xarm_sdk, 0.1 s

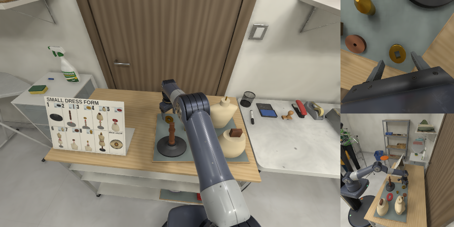R 677 224 858, 0 0 -100, -72 70 0, 76. Base. Head 5 46. Camera 22 161 1555, 69 6 -72, 9 -100 0
arm.set_servo_cartesian([676.9, 224.5, 857.7, -179.9, 0.1, -134.3])
arm.set_gripper_position(589)
base.move(0.0, 0.0, 0.0)
head.move(4.9, 46.0)

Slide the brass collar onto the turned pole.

arm.set_servo_cartesian([675.9, 224.9, 838.9, -179.9, 0.1, -134.0])
head.move(4.8, 46.0)
